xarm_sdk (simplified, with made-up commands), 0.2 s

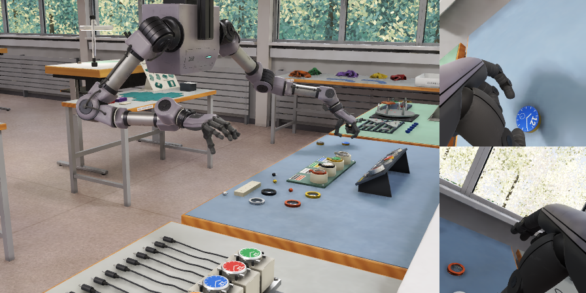R 363 -301 190, 61 13 -78, 79 -16 59, 96, tips 15 -12 123, 26 105 124, 5 106 125, -16 106 122, -40 102 103. L 485 656 32, 0 0 -100, -100 -8 0, 26, tips 15 -18 109, 23 -75 110, 5 -44 74, -11 -40 66, -27 -37 60. Base. Camera 1129 -1619 563, -49 83 -24, 86 51 1
right.set_servo_cartesian([363.4, -300.7, 190.1, 143.0, -11.4, 87.3])
right.set_gripper_position(850)
right.move_thumb(15.0, -12.1, 123.1)
right.move_index(25.9, 105.4, 124.4)
right.move_middle(5.0, 106.3, 125.3)
right.move_ring(-16.1, 106.2, 121.7)
right.move_little(-39.7, 102.0, 103.2)
left.set_servo_cartesian([485.3, 655.9, 31.6, -179.7, -0.1, -85.2])
left.set_gripper_position(230)
left.move_thumb(15.3, -18.3, 108.8)
left.move_index(23.4, -74.9, 110.0)
left.move_middle(5.0, -43.6, 74.0)
left.move_ring(-11.3, -40.0, 65.8)
left.move_little(-27.0, -37.3, 59.7)
base.move(0.0, 0.0, 0.0)

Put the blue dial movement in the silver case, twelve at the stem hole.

right.set_servo_cartesian([363.4, -300.2, 190.1, 143.0, -11.5, 87.3])
right.move_thumb(15.0, -12.0, 123.1)
left.set_servo_cartesian([485.3, 652.4, 13.6, -180.0, 0.3, -85.2])
left.move_thumb(15.4, -18.4, 108.8)
left.move_index(23.8, -74.9, 110.0)
left.move_middle(5.0, -43.7, 73.4)
left.move_ring(-11.4, -40.0, 65.9)
